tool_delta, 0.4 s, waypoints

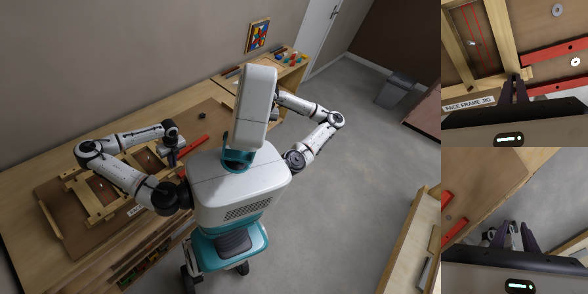R 287 828 821, 0 100 0, 100 0 -6, 35. L -141 928 654, 0 100 0, 77 0 63, 9. Base. Camera 984, 8 76 65, 99 -11 0

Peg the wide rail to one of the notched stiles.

R500500500 L500500503500500500515 B500500500
